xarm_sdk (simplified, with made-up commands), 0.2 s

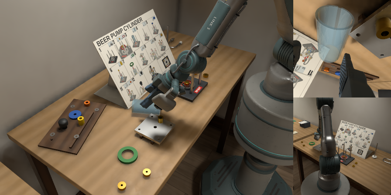R 386 456 73, 53 34 -78, -54 84 0, 72. Base. Camera -114 1008 695, 52 -58 -62, -75 -66 0
arm.set_servo_cartesian([386.1, 455.6, 73.2, -179.8, 38.7, -146.9])
arm.set_gripper_position(681)
base.move(0.0, 0.0, 0.0)

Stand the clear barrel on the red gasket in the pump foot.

arm.set_servo_cartesian([393.5, 460.5, 54.9, -179.8, 38.7, -146.9])
